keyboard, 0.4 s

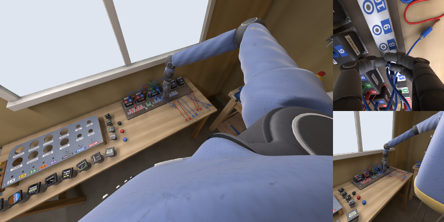R -20 807 701, -14 99 4, 13 6 -99, 0, tips 0 -15 160, 15 -1 156, -15 13 162. Base. Head -24 57. Camera 868, 0 84 55, 100 0 0

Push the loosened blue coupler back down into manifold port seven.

> d1 r4 w1 thumb 0 -15 8 index 0 3 1 middle 0 18 9
